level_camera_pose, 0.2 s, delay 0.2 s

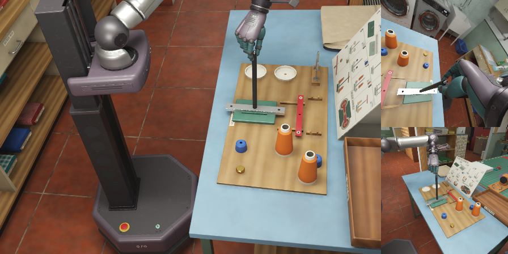R 102 912 1150, 1 100 0, -61 0 -79, 6, tips 16 32 124, 16 61 125, 7 45 63, -10 42 56, -22 42 51. Base. Camera 1186, -8 73 68, 99 11 0
R526728538501600500439500421006t500500500i500500500m500500500r500500500l500500500 B500500500

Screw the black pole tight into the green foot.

R525728537500600500526500404014t500495500i500505500m500499507r500498506l501498504
